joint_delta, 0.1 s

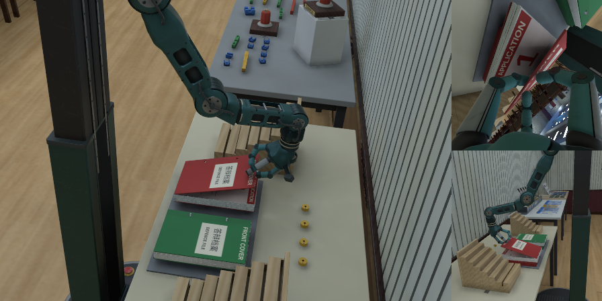R joints -19 22 59 1 -84 -162, 361 134 857, -69 -1 -72, -72 -1 69, 20, tips 0 -2 146, 23 13 136, -23 13 136. Torso joints 819. Base. Camera 445 -1264 1900, -10 82 -57, 99 16 6

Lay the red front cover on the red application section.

R495489482490563506505t500519484i496499499m503498499 B500500500
